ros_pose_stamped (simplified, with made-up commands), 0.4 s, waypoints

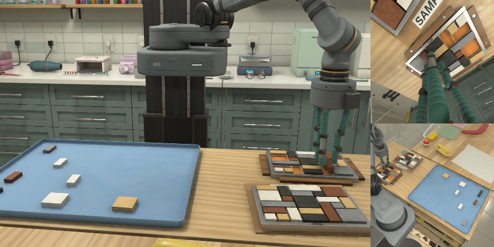R 430 458 45, 1 0 -100, 0 -100 0, 31. Base. Camera 1324 216 406, -95 -12 -30, -12 99 0
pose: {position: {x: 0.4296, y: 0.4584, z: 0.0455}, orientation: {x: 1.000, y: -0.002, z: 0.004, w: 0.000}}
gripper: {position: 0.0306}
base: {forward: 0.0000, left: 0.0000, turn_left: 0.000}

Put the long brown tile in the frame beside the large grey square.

pose: {position: {x: 0.4296, y: 0.4581, z: 0.0426}, orientation: {x: 1.000, y: -0.002, z: 0.004, w: 0.000}}
gripper: {position: 0.0000}
base: {forward: 0.0000, left: 0.0001, turn_left: 0.000}
